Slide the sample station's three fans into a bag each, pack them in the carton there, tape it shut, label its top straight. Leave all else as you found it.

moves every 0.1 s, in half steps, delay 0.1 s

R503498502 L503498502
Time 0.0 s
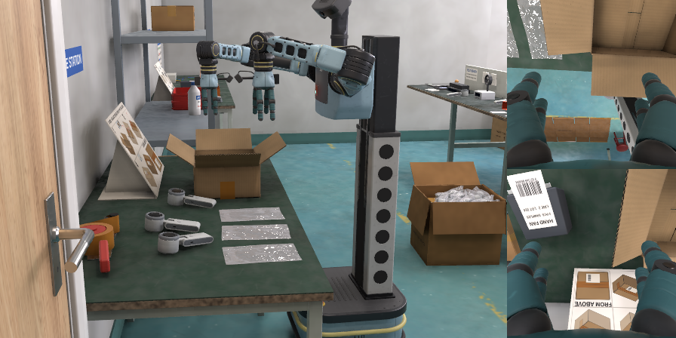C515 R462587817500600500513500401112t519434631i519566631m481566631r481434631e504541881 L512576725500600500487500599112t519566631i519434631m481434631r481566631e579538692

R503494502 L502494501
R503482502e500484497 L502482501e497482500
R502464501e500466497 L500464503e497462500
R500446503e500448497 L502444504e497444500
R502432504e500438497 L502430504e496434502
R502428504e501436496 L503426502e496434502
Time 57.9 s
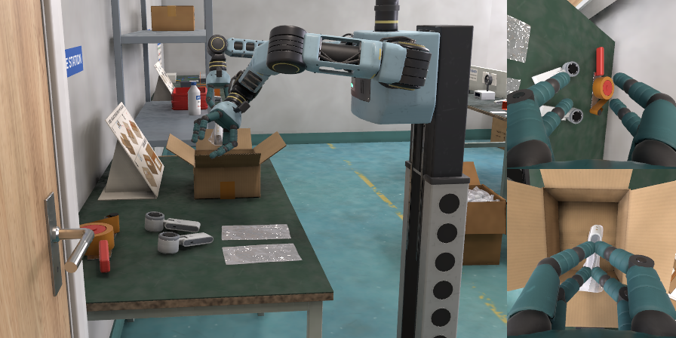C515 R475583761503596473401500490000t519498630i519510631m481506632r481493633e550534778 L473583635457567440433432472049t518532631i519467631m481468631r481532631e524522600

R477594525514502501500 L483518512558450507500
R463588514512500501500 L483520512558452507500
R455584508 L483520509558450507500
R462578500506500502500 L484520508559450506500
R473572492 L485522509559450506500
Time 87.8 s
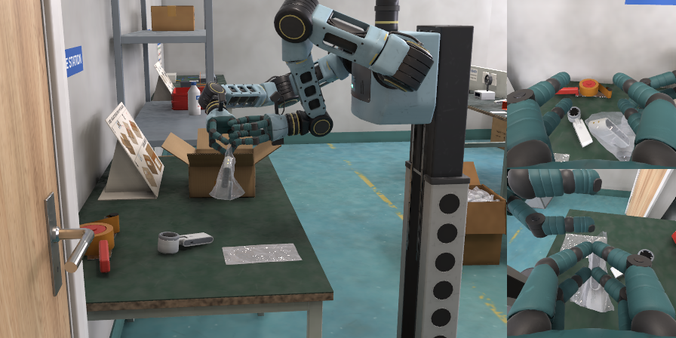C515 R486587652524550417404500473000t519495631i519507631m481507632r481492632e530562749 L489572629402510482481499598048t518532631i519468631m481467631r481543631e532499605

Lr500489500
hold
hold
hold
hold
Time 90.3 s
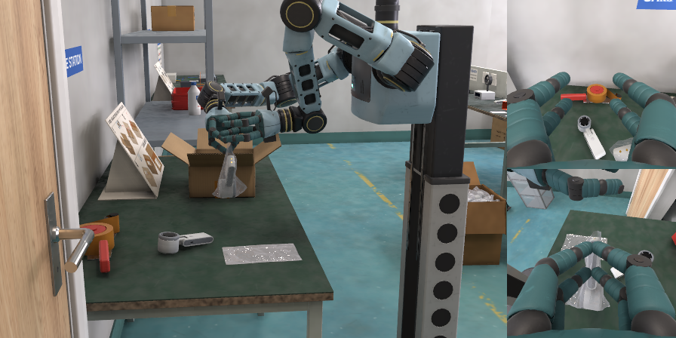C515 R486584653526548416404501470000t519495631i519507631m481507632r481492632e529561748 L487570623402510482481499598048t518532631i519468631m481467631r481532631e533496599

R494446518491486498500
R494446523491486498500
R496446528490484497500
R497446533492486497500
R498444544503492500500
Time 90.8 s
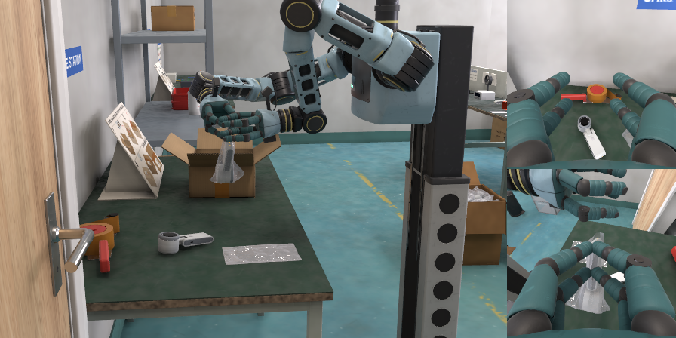C515 R484574657535543417408500461000t518495631i519508631m481507632r481492632e527558747 L487570623402510482481499598048t518532631i519468631m481467631r481532631e533496599

R500440561513500506500 L501500498504498501500
R501436585524504509500e509448553 L498504503519484502500
R503434609527508511500e518438568 L491510508539470503500
R504436631530508511500 L487516510553458504500
R503440645530508511500 L486518512560452504500
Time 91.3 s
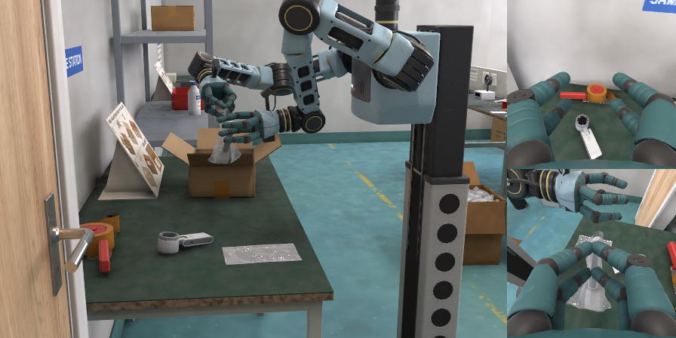C515 R484563672532553422407500462000t518495631i519508631m481507632r481492632e530549757 L486571623404512474472487595048t518532631i519468631m481467631r481532631e531501597

R502450652530508511500 L486518512565452505500
R501462656531510512500 L487518510565452505500
R500478658533514510500 L485516509565452505500
R497492661534518509500 L485518509565450505500
R495504667536522506500 L484516508565450505500
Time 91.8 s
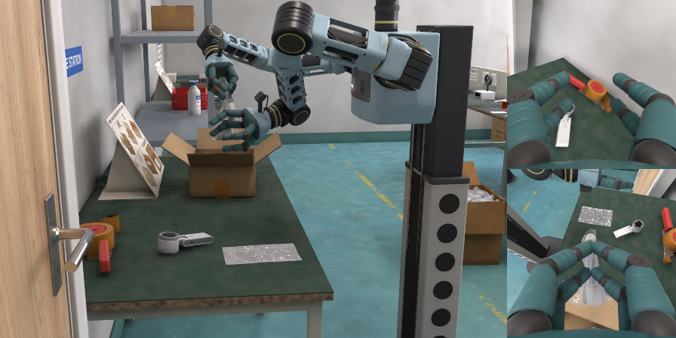C515 R483555702522570432405500470000t519495631i519508631m481507632r481492632e539540770 L483575625416526451446450567048t518532631i519468631m481467631r481532631e527512594

R493514670538524507500 L484518508565450505500
R494522669538526507500 L484518508565452505500e495528491
R495528662538526507500 L485518506565452505500e498514493
R497536646536524506500 L487516507565452505500
R499544627535520504500 L487516507566452504500
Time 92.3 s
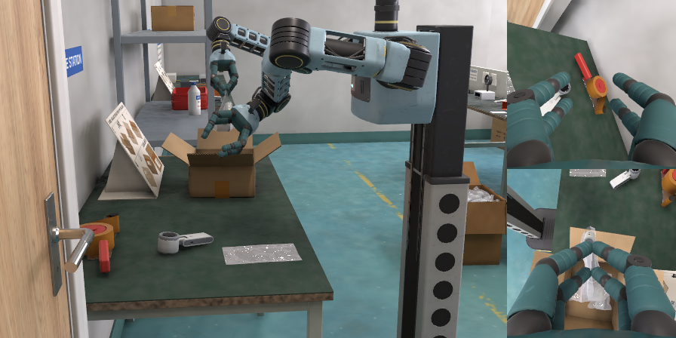C515 R481560738507586450401501488000t519495631i519507631m481507632r481492632e550536778 L479579627436550442432427512048t518532631i519468631m481467631r481532631e526517592

R500560610530514504500 L485516506566452504500
R503578597529510502500 L483516505566452504500
R503596587527508501500 L485516503565450505500
R506608576524508501500 L486516504565450505500
R506610563524508501500 L488518503565450505500
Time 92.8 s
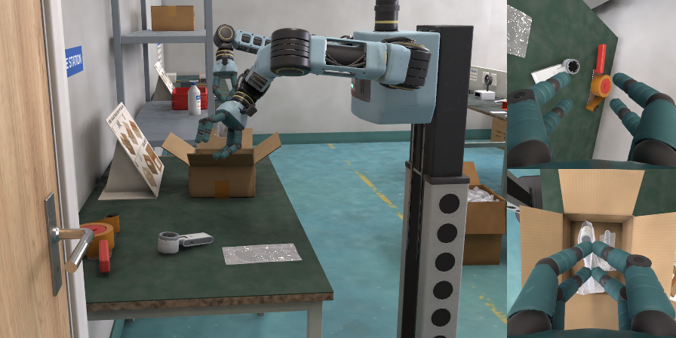C515 R481573757502593464400501495000t519495631i519507631m481507632r481492632e556536781 L476583629452571449438431463048t518532631i519468631m481467631r481532631e526523586

R504608549523508503500 L488518503565452505500
R503600535522506502500 L488520499565452505500
R500592523517502501500e497510498 L488520499565452505500
R499586514514500501500 L490520497566450504500
R498580509512500501500 L490520497566450504500
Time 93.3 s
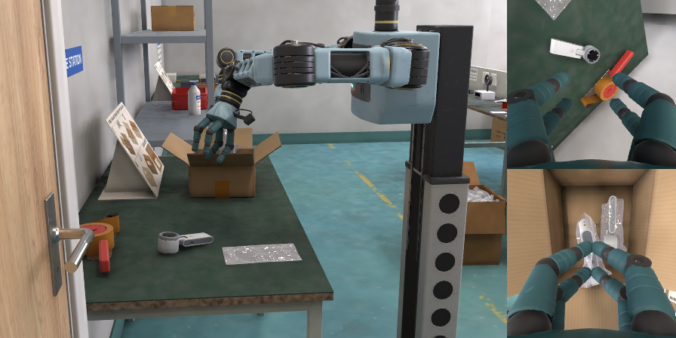C515 R481594766501597477400501499000t519495631i519507631m481507632r481492632e557538781 L474587630463588470460456420048t518532631i519468631m481467631r481532631e528530577

R499574502509500502500 L491520498565450505500
R499568492509500502500 L492524497562450506500
R502564468 L490538497550444504500
R504558447 L487556494538438500500
R503554431 L485576493524430496500
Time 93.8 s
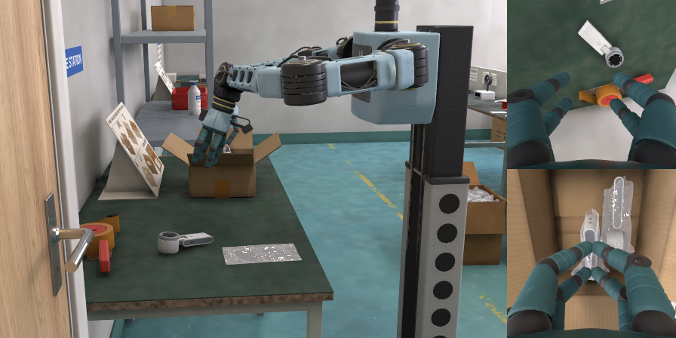C515 R480609764501598482400501499000t519495631i519507631m481507632r481492632e555542780 L472593630467594495494493400048t518532631i519468631m481467631r481532631e532538569

R504552424 L487590490515424494500
R503550428 L492600484507422491500
R504548434 L496604479506422489500
R503544441 L497606478503428490500
R504542447 L499604479503436492500
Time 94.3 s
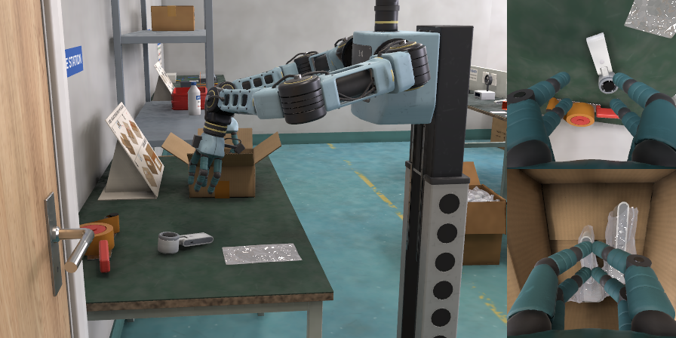C515 R480620751501599483400500499000t519495631i519507631m481507632r481492632e552547777 L469611628477597489544501410048t518532631i519468631m481467631r481532631e531548576

R504540452 L501602486502456494500e501542541
R504538457 L503594490501476498500e501536534
R504526470 L504568495
hold
R502504491
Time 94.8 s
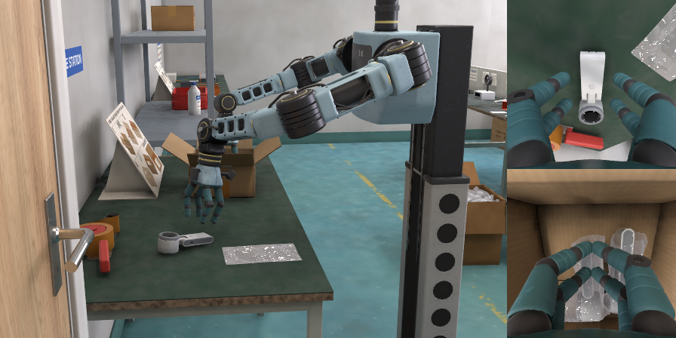C515 R480627743501599483400500499000t519495631i519507631m481507632r481492632e550550775 L469630626483597485565500424048t518532631i519468631m481467631r481532631e531555582

L504504498
hold
hold
hold
R503498500
Rt500510495i500482491m500481490r500519490 L501510496
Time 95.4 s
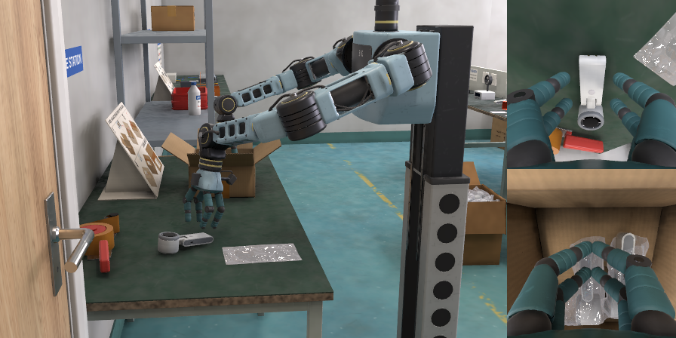C515 R480628742500599483400500499000t519495631i519507631m481507632r481492632e550550775 L469631626483597485565500424048t518532631i519468631m481467631r481532631e531555582

Rt500502498i500492496m500492495r500509495 L502528491500502500500
Rt500493500i500504499m500505499r500496499 L502542491500504500500
Rt500490500i500509499m500509499r500492499 L502544491
R501486498t500490501i500510500m500510500r500490500 L502540494
R501464498t500494500i500507500m500507500r500493500 L502536497
